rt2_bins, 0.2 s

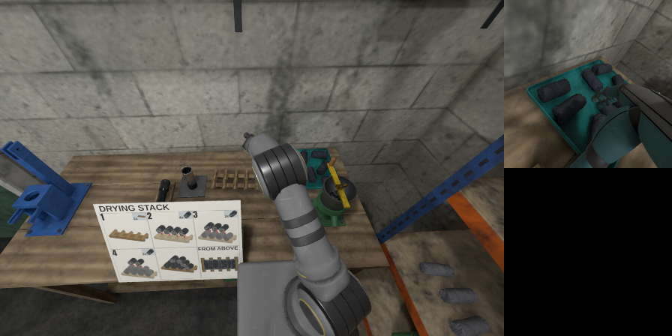R 600 56 121, 30 15 -94, 28 -96 -7, 81, tips 13 -18 99, 18 97 100, 4 98 101. Base. Head -3 50. Camera 17 155 761, 64 -3 -77, -5 -100 0

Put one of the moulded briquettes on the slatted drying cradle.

0 148 103 113 126 113 106 0 128 128 128 128 128 128 128 128 128 128 128 128 128 128
